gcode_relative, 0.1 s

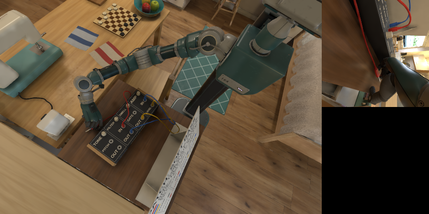R 587 -449 3, 58 -7 -81, 13 99 0, 34, tips 15 14 110, 15 81 112, 7 44 74, -10 40 66, -21 39 60. Base. Camera 616 -125 796, -38 -10 -92, -55 83 13

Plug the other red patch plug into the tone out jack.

G91 G1 X0.0 Y0.1 Z-1.1 A0.0 B0.0 C0.0 S37.5
M100 (thumb) -0.4 -0.9 0.2
